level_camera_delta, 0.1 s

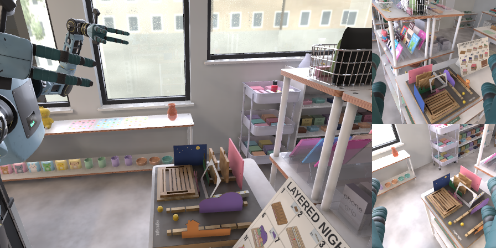R -244 76 472, 40 34 85, 89 9 -45, 112, tips 19 -66 131, 19 66 131, -19 66 131, -19 -66 131. L -292 52 1043, 87 19 -45, -44 -10 -89, 112, tips 19 66 131, 19 -66 131, -19 -66 131, -19 66 131. Base. Camera 637, -1 39 92, 100 2 0

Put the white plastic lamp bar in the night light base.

R501500501 L501500501 B548536468
